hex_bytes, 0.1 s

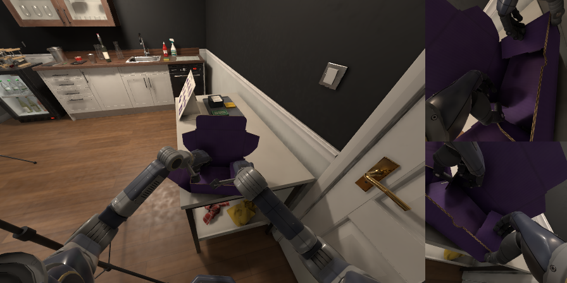R 118 516 361, 18 97 16, -5 -15 99, 53, tips 15 5 125, 21 75 125, 4 70 123, -12 72 120, -28 73 109. L -45 540 440, 1 97 23, -75 16 -64, 15, tips 16 -23 107, 18 -63 108, 6 -43 66, -10 -41 60, -22 -40 55. Base. Head 3 40. Camera 591, 0 65 76, 100 0 0

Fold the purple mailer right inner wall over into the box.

8008008008008008009B48037EB8008008008008008008008008008008008008007D17F174585A7997F6D9C8047E680780080080080080080080080080081181382D800800800800800
